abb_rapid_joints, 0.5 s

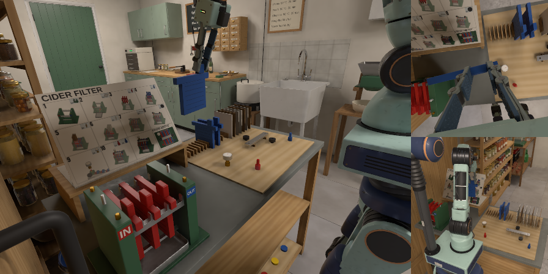R joints -10 11 15 96 -11 54 21, 538 180 434, 34 4 -94, 13 -99 1, 31. Torso joints 446. Base. Camera -2 723 486, 65 -66 -38, -72 -69 -4
MoveAbsJ [-9.8,11.2,14.5,96.3,-10.6,54.0,20.7], vmax, fine, tool0;
g_MoveTo 31.0;
Set_torso [445.6];
Set_base [0.0,0.0,0.0];

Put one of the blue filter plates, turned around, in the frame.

MoveAbsJ [-15.7,6.8,23.1,99.6,-5.0,54.5,7.9], vmax, fine, tool0;
g_MoveTo 0.0;
